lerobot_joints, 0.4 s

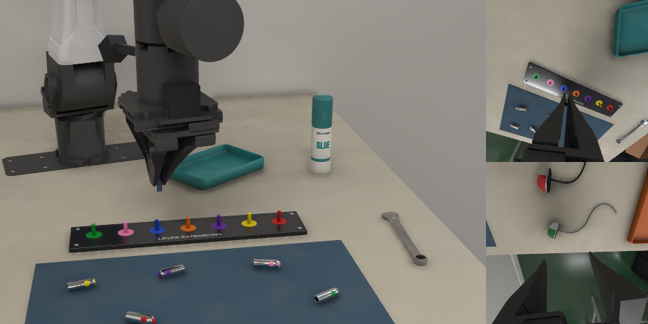R joints 0 24 75 80 88 0, 396 -296 920, 0 3 -100, 1 100 3, 75. L joints -8 6 112 62 89 -6, 308 339 863, 1 -1 -100, -4 100 -1, 7. Camera 1013 164 1146, -88 33 -35, 36 93 0
{"right_j1.pos": -0.2, "right_j2.pos": 24.2, "right_j3.pos": 75.4, "right_j4.pos": 80.3, "right_j5.pos": 88.2, "right_j6.pos": 0.4, "right_grip.pos": 100, "left_j1.pos": -8.3, "left_j2.pos": 6.0, "left_j3.pos": 111.6, "left_j4.pos": 61.9, "left_j5.pos": 89.2, "left_j6.pos": -6.0, "left_grip.pos": 9}

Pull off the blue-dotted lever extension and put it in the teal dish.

{"right_j1.pos": -0.2, "right_j2.pos": 24.2, "right_j3.pos": 75.4, "right_j4.pos": 80.3, "right_j5.pos": 88.2, "right_j6.pos": 0.4, "right_grip.pos": 100, "left_j1.pos": -20.0, "left_j2.pos": -4.2, "left_j3.pos": 121.1, "left_j4.pos": 62.2, "left_j5.pos": 89.2, "left_j6.pos": -17.2, "left_grip.pos": 0}
